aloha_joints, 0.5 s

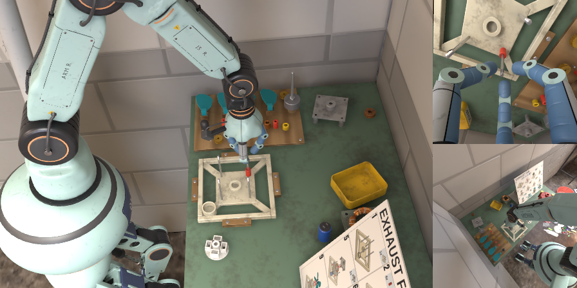R joints 6 17 123 2 31 -76, 382 -41 89, 1 0 -100, 36 93 0, 23, tips 0 -20 146, 17 10 147, -17 10 146. Torso joints 274. Base. Camera 215 -779 1035, 8 64 -77, 96 -25 -10
[0.102, 0.303, 2.145, 0.028, 0.550, -1.330, 0.16, 0.000, -0.020, 0.146, 0.017, 0.010, 0.147, -0.017, 0.010, 0.146, 0.274, 0.000, 0.000, 0.000]

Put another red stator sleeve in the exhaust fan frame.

[-0.078, 0.258, 2.102, -0.020, 0.640, -0.814, 0.16, 0.000, -0.020, 0.146, 0.017, 0.010, 0.146, -0.017, 0.010, 0.147, 0.274, 0.000, 0.000, 0.000]
